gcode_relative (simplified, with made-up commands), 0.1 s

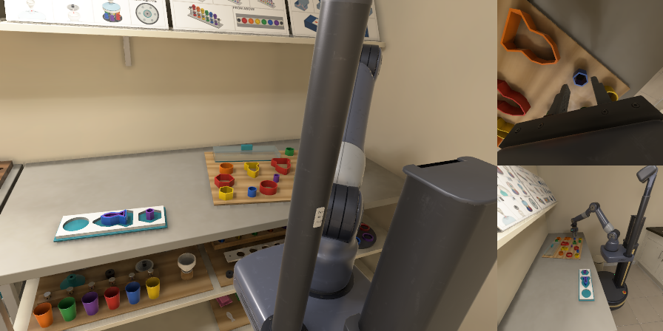R 473 -350 65, 0 0 -100, -72 -69 0, 43. Base. Camera -360 388 558, 82 -37 -44, -38 -92 7

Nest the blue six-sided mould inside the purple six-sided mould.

G91 G1 X-0.3 Y-0.6 Z-2.7
